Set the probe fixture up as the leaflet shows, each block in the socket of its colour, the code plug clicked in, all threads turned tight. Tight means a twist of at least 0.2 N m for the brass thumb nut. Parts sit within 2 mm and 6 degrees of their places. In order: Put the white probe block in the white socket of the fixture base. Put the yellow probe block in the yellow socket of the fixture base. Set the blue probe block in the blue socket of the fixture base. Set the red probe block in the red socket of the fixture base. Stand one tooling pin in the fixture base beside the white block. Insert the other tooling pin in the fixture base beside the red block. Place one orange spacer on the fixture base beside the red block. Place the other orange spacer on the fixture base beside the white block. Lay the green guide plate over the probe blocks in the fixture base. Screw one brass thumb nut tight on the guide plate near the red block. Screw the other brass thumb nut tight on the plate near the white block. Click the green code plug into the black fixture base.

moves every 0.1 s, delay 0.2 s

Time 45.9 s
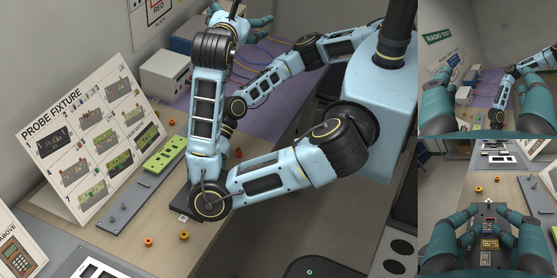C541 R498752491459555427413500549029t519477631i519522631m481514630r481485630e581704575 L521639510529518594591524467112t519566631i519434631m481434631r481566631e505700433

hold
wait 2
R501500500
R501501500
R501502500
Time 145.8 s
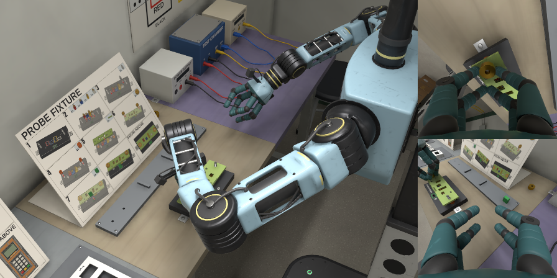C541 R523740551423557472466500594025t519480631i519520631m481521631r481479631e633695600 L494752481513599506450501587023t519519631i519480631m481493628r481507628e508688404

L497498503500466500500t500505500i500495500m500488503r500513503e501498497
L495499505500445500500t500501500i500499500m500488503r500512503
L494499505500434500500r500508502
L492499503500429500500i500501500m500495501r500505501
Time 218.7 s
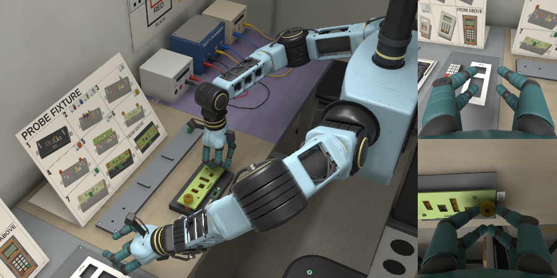C541 R512752509512599493552500585023t518481631i519520631m481507627r481492627e565691561 L451741427423558528534500594032t519524631i519476631m481476631r481524631e526646383

R503499509500438500500t501497500i500502500m500512503r500488503e495490495
R502500510500430500500m500509502r500491502e495490495
R500500510500427500500m500506502r500494502e495488496
R498499510500426500500e496489497
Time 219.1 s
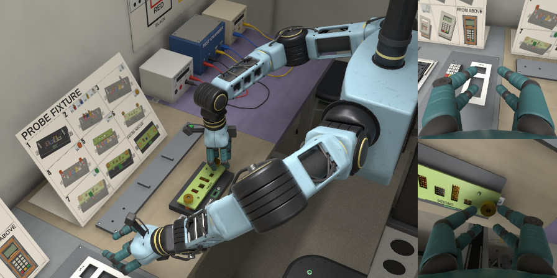C541 R513752511514599499506500600033t518475631i519525631m481519629r481481629e564689560 L451741427423558528534500594032t519524631i519476631m481476631r481524631e526646383

R496499509500426500500r500498501e496489498
R495499508500426500500e496489499
R494499506500426500500
R492499504501426500500
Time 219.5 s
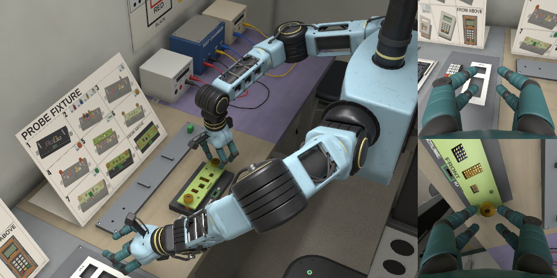C541 R511752514510599509431500572033t519476631i519524631m481523631r481477631e563686559 L451741427423558528534500594032t519524631i519476631m481476631r481524631e526646383

R491499502501426500500
R492499500501425500500
R492499498500425500500e501493506
R493499496500426500500e501491507
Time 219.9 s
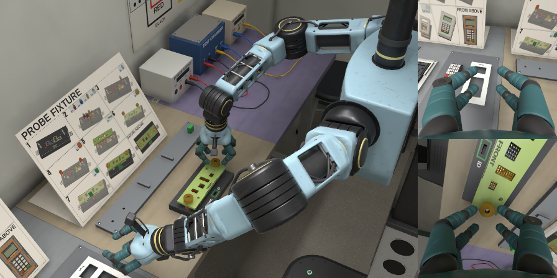C541 R508752515499599514400500497032t519476631i519524631m481524631r481476631e563683560 L451741427423558528534500594032t519524631i519476631m481476631r481524631e526646383

R494499495500426500500e501491507
R495499493500426500500
R497499492500426500500
R498499491500426500500
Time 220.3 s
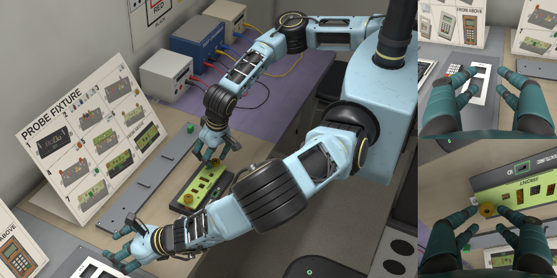C541 R505752513489599508443500418032t519476631i519524631m481524631r481476631e563680563 L451741427423558528534500594032t519524631i519476631m481476631r481524631e526646383

R500500490500426501500
R502500490500426501500e501499503
R505500491500426501500e501499503
R507499492500425500500e500500500
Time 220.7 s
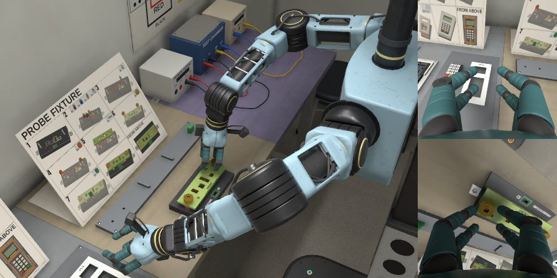C541 R504752510486599498512500401032t519476631i519524631m481524631r481476631e564680565 L451741427423558528534500594032t519524631i519476631m481476631r481524631e526646383

R508499494500425500500e500503499
R509499495500426500500e499502497
R510499497500426501500e499502497
R511499498500426501500e498502495
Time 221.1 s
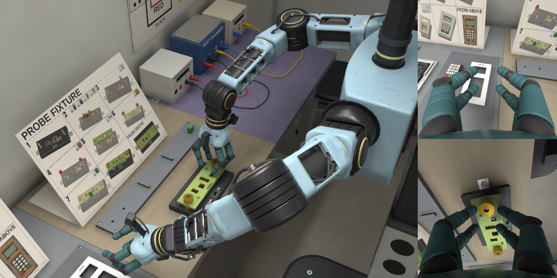C541 R506752508492599489582500442032t519476631i519524631m481524631r481476631e564680566 L451741427423558528534500594032t519524631i519476631m481476631r481524631e526646383

R511499500500425500500e497502492
R511499502500429500500e497502492
R508499502499449500500e497502493
R505500501499471500500e498502495
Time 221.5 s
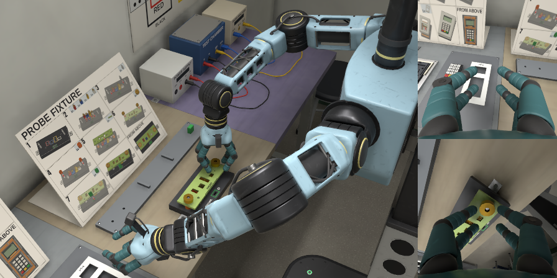C541 R510751507504599487595500531032t519476631i519524631m481524631r481476631e564680564 L451741427423558528534500594032t519524631i519476631m481476631r481524631e526646383

R503500501e499499498
Re499500498
hold
hold
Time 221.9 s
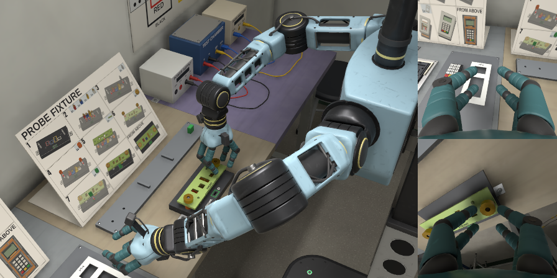C541 R511752507508599488585500553032t519476631i519524631m481524631r481476631e563680563 L451741427423558528534500594032t519524631i519476631m481476631r481524631e526646383

hold
Rt500510500i500495500m500495500r500505500
R502501500
Rt500504500i500495500r500505500
R502502500t500498500i500499500m500495500r500505500
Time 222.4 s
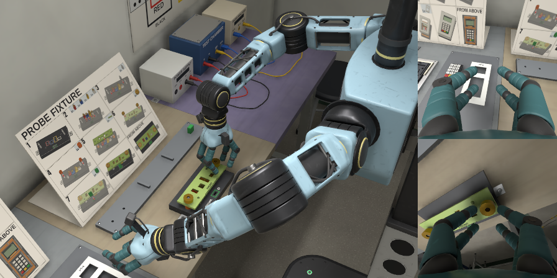C541 R511752507508599488584500554030t519477631i519524631m481523631r481477631e563680563 L451741427423558528534500594032t519524631i519476631m481476631r481524631e526646383

R502502501m500496500r500505500
R501501501500504500500t500506499i500492498m500493498r500507498
R498500500500523500500t500518494i500475490m500479490r500522490
R495500498500545500500t500527487i500462478m500467479r500533479
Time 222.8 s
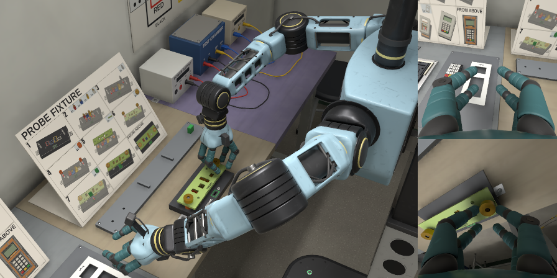C541 R511752507508599488584500554026t519479631i519521631m481517631r481483631e563681563 L451741427423558528534500594032t519524631i519476631m481476631r481524631e526646383

R493500499500562500500t500529484i500460474m500468477r500532477e502500505
R492499500500570500500t500528485i500460475m500474482r500525482e501498504
R492499502500572500500t500527486i500461476m500476484r500524483e501496504
R493499503500574500500m500475484e501496503
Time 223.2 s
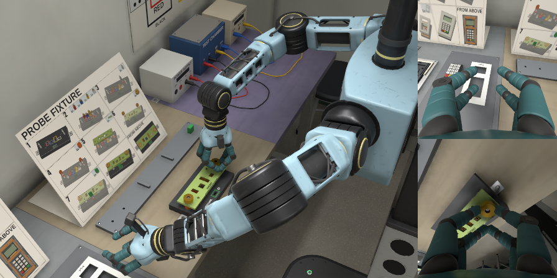C541 R509753507503599486598500518019t519483630i519518631m481505626r481495626e564681564 L451741427423558528534500594032t519524631i519476631m481476631r481524631e526646383

R494499505500574501500t500527487e500498501
R495499506500574501500e499497499
R497499508500574500500e499498498
R498499509499574500500t500526487i500463477m500477484r500523484e498500496
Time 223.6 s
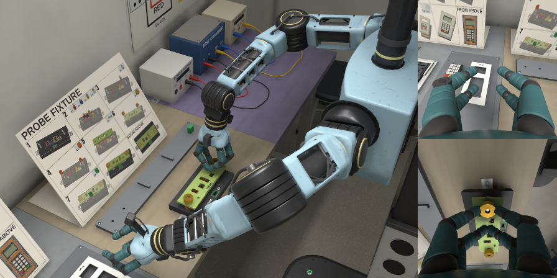C541 R506753508492599489580500440019t518483630i519518631m481505626r481495626e564680566 L451741427423558528534500594032t519524631i519476631m481476631r481524631e526646383

R500499509500574500500t500525488i500464479m500478485r500523485e497501493
R502499509500574500500m500478486r500522486e498501494
R504499509500574501500i500465480e496502491
R506499508500574501500e497502492
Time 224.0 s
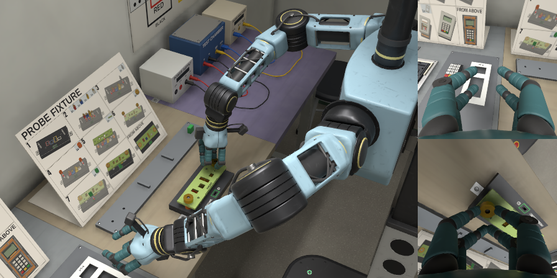C541 R504753511487599498511500401019t518483630i519518630m481505626r481495626e564680565 L451741427423558528534500594032t519524631i519476631m481476631r481524631e526646383

R507499507500574500500
R509499506500574500500t501524489m500479487r500521487
R510499504500574500500
R511499502500575500500i499466481m500480487e498508490
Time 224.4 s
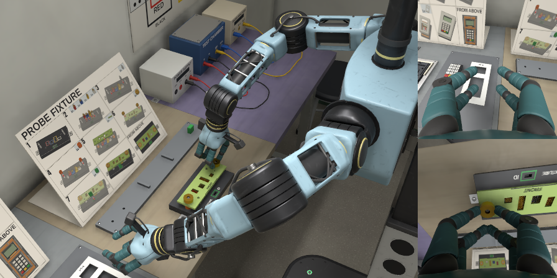C541 R505753515490599510427500432019t518483630i519518631m481505626r481495627e563681562 L451741427423558527534500594032t519524631i519476631m481476631r481524631e526646383

R511499500500575500500i499466481e498508490
R511499498500574500500i499466481e499507492
R511499496500574500500t500523489i499466481e500508494
R510499495500574500500e500509495
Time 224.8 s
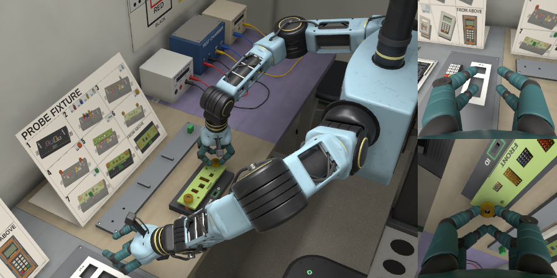C541 R508753516500599514400500498019t518483630i519518631m481505627r481495627e563683560 L451741427423558528534500594032t519524631i519476631m481476631r481524631e526646383

R509499493500574500500e501509497
R507499492500574500500e502510498
R506499491500574500500e503510500
R504499490499574500500e503509502
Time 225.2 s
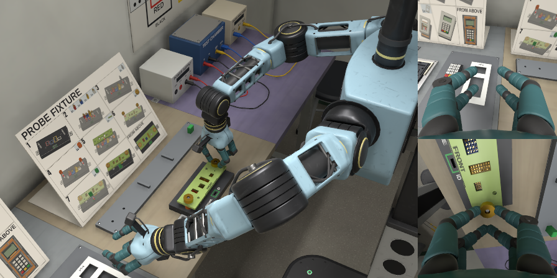C541 R512753514511599509439500579019t518483630i519518631m481505627r481495627e563686559 L451741427423558528534500594032t519524631i519476631m481476631r481524631e526646383

R502499490499574500500
R500499490500570500500
R500499493500551500500
R500499496500529500500
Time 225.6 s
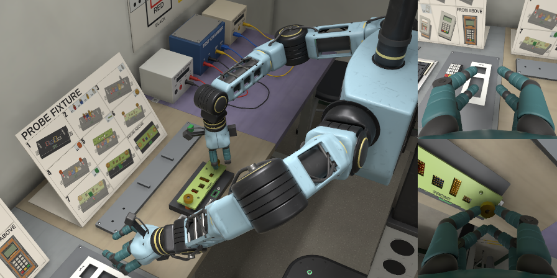C541 R513753511514599499507500600019t518483630i519518631m481505627r481495627e564689560 L451741427423558528534500594032t519524631i519476631m481476631r481524631e526646383

Ri499465480
Ri499466481
Rt501518493i499473487m500487493r500514492
Rt501512497i498482493m500495498r500506498
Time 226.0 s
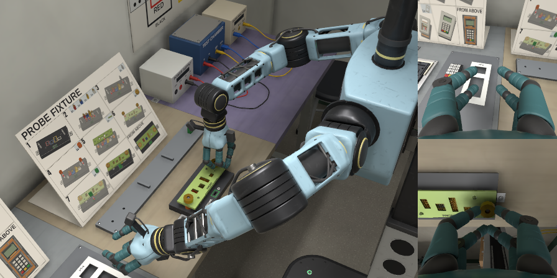C541 R512753509512599493549500587019t518483630i519518631m481505627r481495627e565691561 L451741427423558528534500594032t519524631i519476631m481476631r481524631e526646383

Rt500511497i498483494m500496499r500504498
Rt500506498i499491497m500498499r500502499
R501498500t500500499i500499499m500499499r500501499
Rt500498499i500501499m500501499r500499499
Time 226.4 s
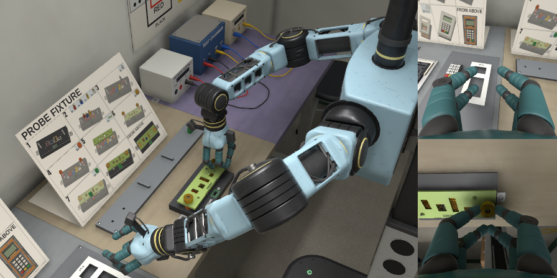C541 R512753509512599493550500587021t519483631i519519631m481506628r481493628e565691561 L451741427423558528534500594032t519524631i519476631m481476631r481524631e526646383

R502497500t500496500i500503500m500503500r500497500
R502497502500487500500t500494500i500505500m500510501r500490501
R503498505500465500500i500505500m500513503r500487503
R503499508500444500500t500497500i500502500m500513503r500488503
R502499510500431500500r500491502e495489495
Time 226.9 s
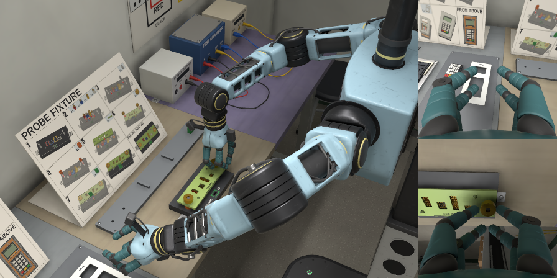C541 R512752509512599494543500590030t519478631i519523631m481512628r481488628e565690561 L451741427423558528534500594032t519524631i519476631m481476631r481524631e526646383

R500499510500426500500i500499500m500506501e495489495
R498499511500425500500m500503501r500496501e495486497
R497499509500424500500m500502501
R495499508500424500500
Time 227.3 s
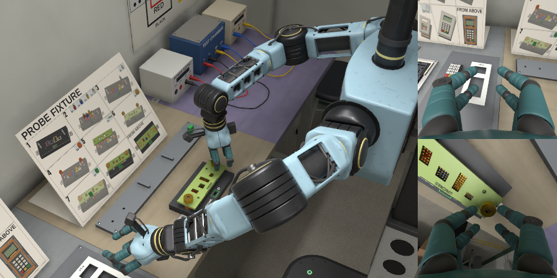C541 R512752512513599504471500596033t519476631i519525631m481522630r481478630e564688560 L451741427423558528534500594032t519524631i519476631m481476631r481524631e526646383

R494499506501424500500
R492499505501424500500
R491500503501424500500e499490503
R491499500500424500500e499490504
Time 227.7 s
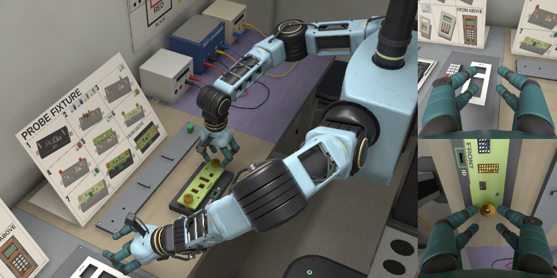C541 R510752515505599513409500541032t519476631i519524631m481524631r481476631e563684560 L451741427423558528534500594032t519524631i519476631m481476631r481524631e526646383

R491499498500424500500e500491505
R493499496500424500500e501492507
R494499495500424500500e502493508
R495499492500424500500e502495507
